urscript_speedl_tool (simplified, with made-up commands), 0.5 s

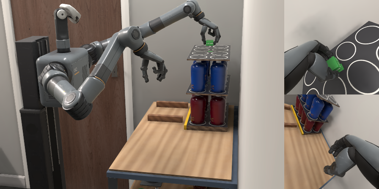R 35 420 1610, 0 100 0, 92 0 39, 41, tips 17 18 124, 26 75 125, 6 75 125, -13 40 67. L 362 353 2105, 1 100 0, -98 1 22, 35, tips 17 -20 124, 26 -71 125, 6 -71 125, -14 -43 56. Base. Camera 803, -1 29 96, 100 3 0

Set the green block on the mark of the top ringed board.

right: speedl(in_tool([-0.001, 0.000, 0.001, 0.00, 0.00, 0.00]), a=5)
right: rq_move(146)
right: set_thumb([0.000, 0.000, 0.000])
right: set_index([0.000, 0.000, 0.000])
right: set_middle([0.000, 0.000, 0.000])
right: set_ring([0.000, 0.000, 0.000])
left: speedl(in_tool([0.006, 0.007, 0.049, 0.00, 0.02, 0.00]), a=5)
left: rq_move(203)
left: set_thumb([0.000, 0.000, 0.000])
left: set_index([0.000, 0.000, 0.000])
left: set_middle([0.000, 0.000, 0.000])
left: set_ring([0.000, 0.000, 0.000])
set_base([0.000, 0.000, 0.000])
